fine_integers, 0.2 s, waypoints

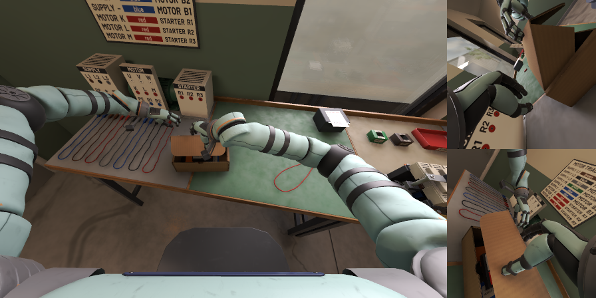R 442 86 1025, 15 20 -97, 73 63 25, 66, tips 14 -1 105, 17 77 105, 3 78 105. L 574 220 970, 21 -34 -92, 1 94 -34, 19, tips 13 -25 104, 18 -55 105, 3 -58 105. Base. Head 0 50. Camera 100 2 1435, 59 0 -80, 0 -100 0
44195,8587,102456,12646,27881,3845,6632,1366,-141,10531,1740,7735,10546,340,7766,10522,57439,22042,97013,-353,28821,-5088,1866,1304,-2519,10386,1752,-5496,10521,327,-5793,10482,0,0,0,11,8743

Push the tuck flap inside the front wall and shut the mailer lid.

44216,8575,102412,12609,27890,3886,6257,1266,59,10531,1743,7593,10552,338,7709,10522,58815,16984,94470,-907,29738,-4517,1585,1304,-3019,10286,1752,-5096,10421,327,-5593,10482,0,7,-5,9,8743
